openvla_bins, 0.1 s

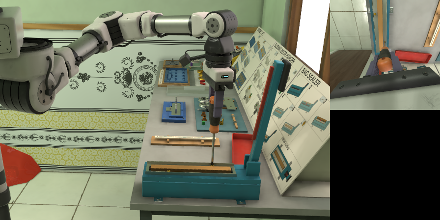R 132 0 1041, -2 93 35, -19 -35 92, 31. Base. Camera 1423, 1 -93 -36

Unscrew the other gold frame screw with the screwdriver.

128 128 127 128 87 112 50 128 128 128
